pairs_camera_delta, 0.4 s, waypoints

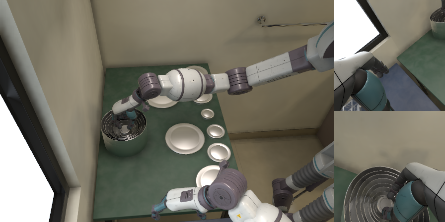R -192 67 1370, -2 74 67, -100 -8 6, 11, tips 22 37 152, 23 80 154, 9 56 78. L 43 329 968, -1 68 73, 100 8 -6, 119, tips 21 14 152, 30 -130 154, 5 -130 155. Base. Camera 1141, 0 -69 -72

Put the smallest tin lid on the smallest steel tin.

R: position x=+0 y=+9 z=+3 rotation rx=+6.0 ry=+0.3 rz=-0.2 grip=-11 thumb thumb_x=+0 thumb_y=+7 thumb_z=-2 index index_x=+1 index_y=-7 index_z=-2 middle middle_x=+0 middle_y=+0 middle_z=+0 | L: position x=+0 y=+0 z=+0 thumb thumb_x=+0 thumb_y=+0 thumb_z=+0 index index_x=+0 index_y=+0 index_z=+0 middle middle_x=+0 middle_y=+0 middle_z=+0 | base forward=+0 left=+0 turn_left=+0.0
